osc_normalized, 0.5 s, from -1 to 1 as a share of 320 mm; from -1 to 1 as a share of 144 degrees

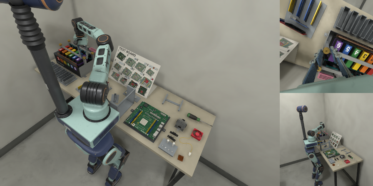R 417 535 189, 0 0 -100, -60 80 0, 35. Base. Camera -313 -425 1009, 61 31 -73, 56 -83 11

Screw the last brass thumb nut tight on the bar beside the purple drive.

[0.000, 0.000, 0.000, 0.000, 0.000, 0.002, 0.77, 0.000, 0.000, 0.000]
